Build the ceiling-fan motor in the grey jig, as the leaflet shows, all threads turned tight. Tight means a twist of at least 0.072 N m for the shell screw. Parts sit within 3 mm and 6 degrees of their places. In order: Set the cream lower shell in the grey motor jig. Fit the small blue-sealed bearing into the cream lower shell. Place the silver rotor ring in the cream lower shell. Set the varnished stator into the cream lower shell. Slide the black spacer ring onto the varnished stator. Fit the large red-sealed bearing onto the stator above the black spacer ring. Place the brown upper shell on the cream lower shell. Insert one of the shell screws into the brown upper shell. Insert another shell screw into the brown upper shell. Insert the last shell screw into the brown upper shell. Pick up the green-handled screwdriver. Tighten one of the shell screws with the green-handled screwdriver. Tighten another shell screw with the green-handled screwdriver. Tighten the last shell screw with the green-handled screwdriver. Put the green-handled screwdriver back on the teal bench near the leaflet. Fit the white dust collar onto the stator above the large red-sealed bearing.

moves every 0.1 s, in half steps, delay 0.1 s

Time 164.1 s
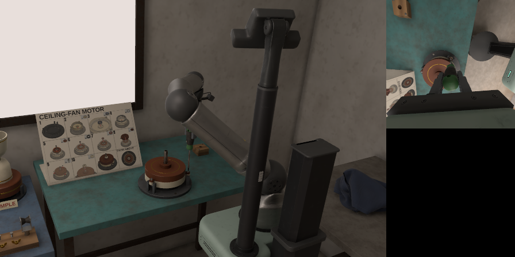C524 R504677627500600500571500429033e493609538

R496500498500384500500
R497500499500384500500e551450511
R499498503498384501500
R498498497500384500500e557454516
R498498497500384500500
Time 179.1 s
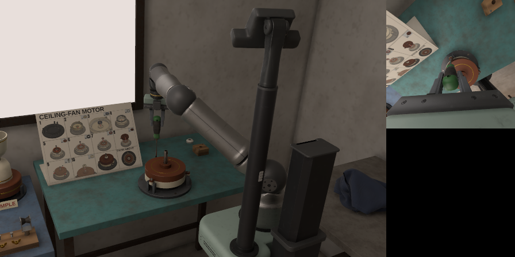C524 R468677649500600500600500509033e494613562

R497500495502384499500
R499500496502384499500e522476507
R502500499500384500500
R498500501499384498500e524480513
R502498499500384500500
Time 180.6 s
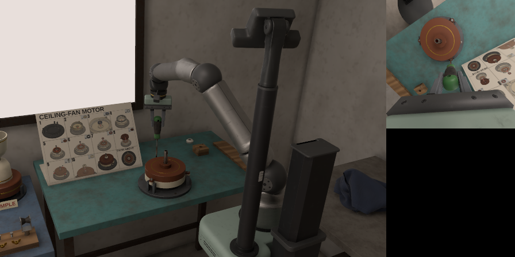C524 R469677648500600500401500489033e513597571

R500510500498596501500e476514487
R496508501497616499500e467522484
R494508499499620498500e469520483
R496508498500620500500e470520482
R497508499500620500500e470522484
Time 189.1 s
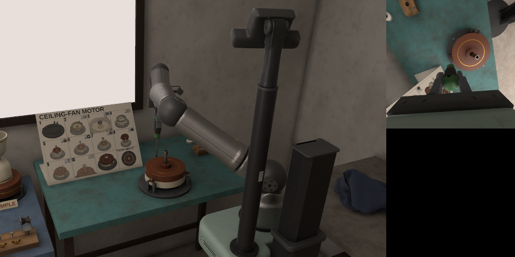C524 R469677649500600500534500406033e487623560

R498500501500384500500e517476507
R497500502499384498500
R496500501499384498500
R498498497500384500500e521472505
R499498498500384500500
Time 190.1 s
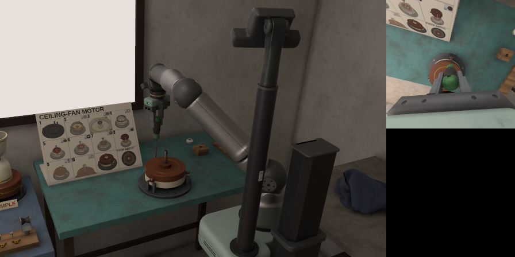C524 R468677648500600500556500583033e498608563

R502498499500384500500
R502500499500384500500e525480512
R501500502500384500500
R502500499500384500500
R502498499500384500500e527480511
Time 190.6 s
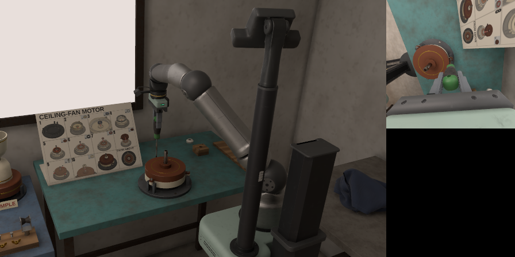C524 R468677648500600500451500587033e505602567

R502498499500384500500
R500500500500384500500e524486513
R504500499501392502500
R502508499500432500500
R500514500500484500500
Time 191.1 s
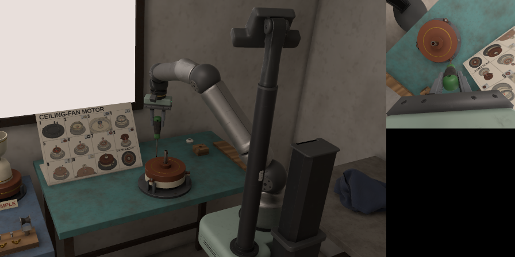C524 R469677648500600500400500498033e512597571

R497512499500546500500e484510491
R498508497500596500500e474516484
R498508497500616500500e470518482
R499508498498620501500e470520484
R497508499498620501500e469522487
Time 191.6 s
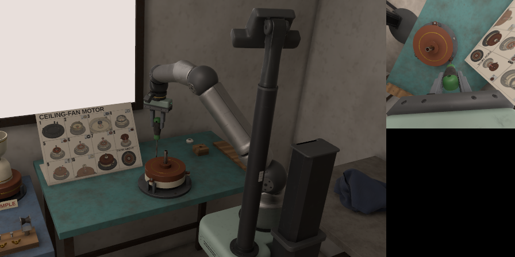C524 R469678648500600501410499544032e509599568

R493508500499620498500e469524487
R493508500499620498500e469524487
R498508501498620501500e469524487
R500508500499620503500e471526486
R496508501500620500500e471528486
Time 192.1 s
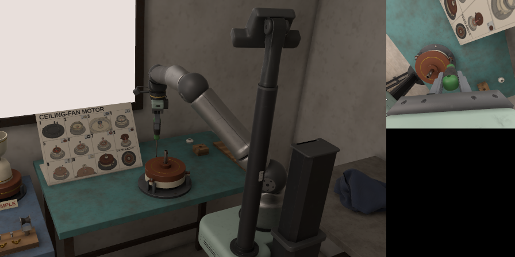C524 R468678648500600500501500600032e501605565

R497508499500622500500e470530489
R499508503498622501500e473530489
R501508502499620503500e474530491
R498508501500620500500e474530491
R500506500500620500500e474532491
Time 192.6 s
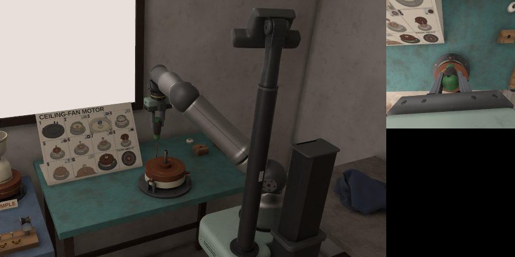C524 R469678649499600500590500543032e494612562

R498506501500620500500
R500506500500622500500
R500506500500620500500e477532492
R500506500500620500500
R502506499500620500500
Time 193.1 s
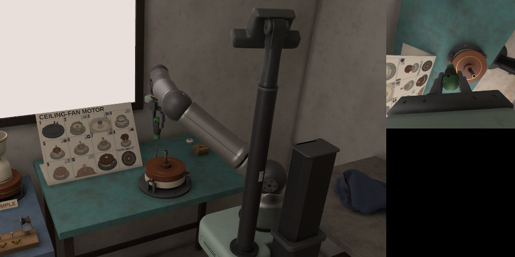C524 R469678649500600500578500437032e489619561

R499506498502620499500e480532492
R499506496502612499500
R498506497502572499500
hold
hold
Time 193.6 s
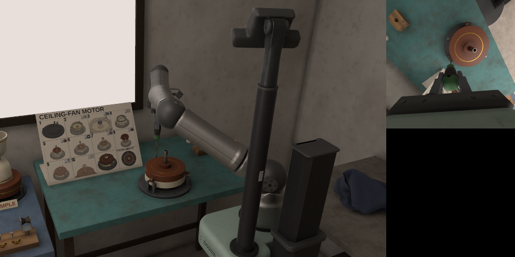C524 R469678648500600501492501400032e485625559

hold
R500498500500494500500
R500492500500480500500e502498503
R501490502500442500500e506490505
R499494503500404500500e512480506
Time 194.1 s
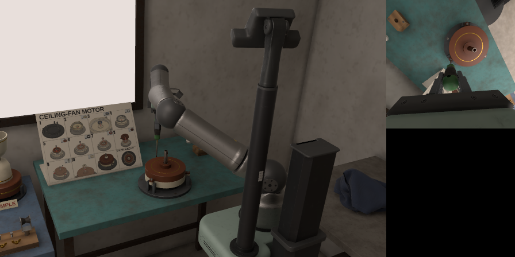C524 R469678648500600500498500400032e485625559

R498498504500386500500
R498500501500384500500
R498498501500384500500e517474503
R497498499500384500500
R495500496502384499500e517476503
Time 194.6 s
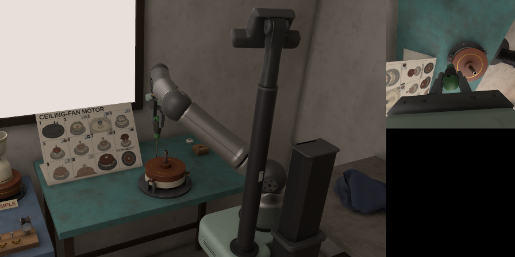C524 R469677649500600500584500446032e490618561

R498500497502384499500
R499500498500384500500e520474508
R500498500500384500500
R499498498500384500500e521474510
R501498497500384500500
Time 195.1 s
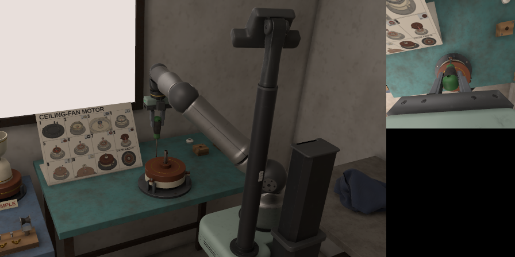C524 R468677649500600500586500551032e495611562

R502500499500384500500
R499500496502384499500e523478508
R498500497502384499500
R502500499500384500500e524482513
R504498502500384500500
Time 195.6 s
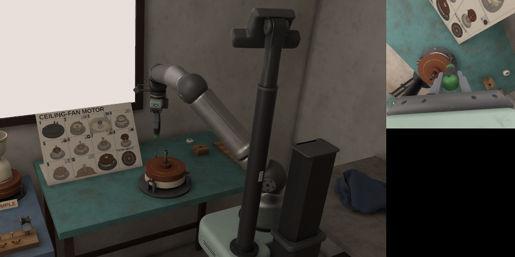C524 R468677648500600500494500600032e502604565

R502500499500384500500
R502498499500384500500e525482515
R503498501500384500500
R499500498502384499500
R501500502500392500500e522488514
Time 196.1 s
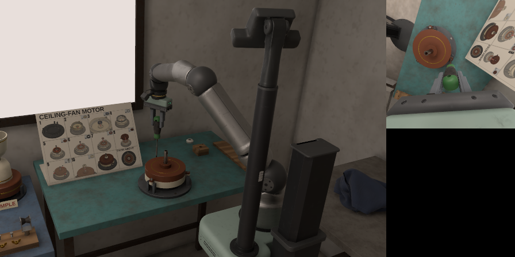C524 R469677648500600500408500539032e509599569

R502508499500432500500
R500516500500484500500
R498512501500546500500
R500508500498596501500e478514486
R496508498500616500500e472518481
